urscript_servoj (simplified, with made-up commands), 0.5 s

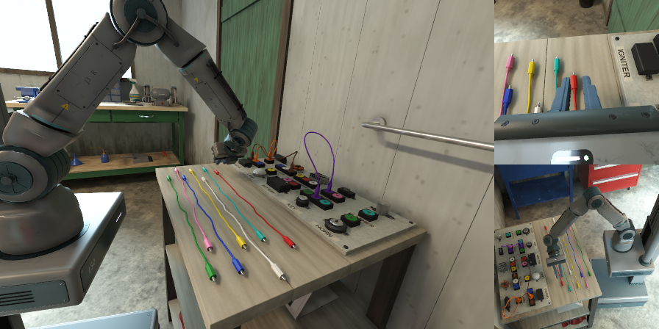R joints -5 32 10 108 57 58 50, 495 275 62, -18 75 -64, 97 24 1, 18. Torso joints 387. Base. Camera 386 -521 318, 24 92 -31, 97 -23 7
servoj([-0.0826, 0.5500, 0.1789, 1.8816, 0.9919, 1.0087, 0.8716])
rq_move(214)
set_torso([0.387])
set_base([0.000, 0.000, 0.0000])

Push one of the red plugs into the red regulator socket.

servoj([-0.0719, 0.5539, 0.1810, 1.9053, 1.0056, 1.0071, 0.8541])
set_base([0.000, 0.000, -0.0004])
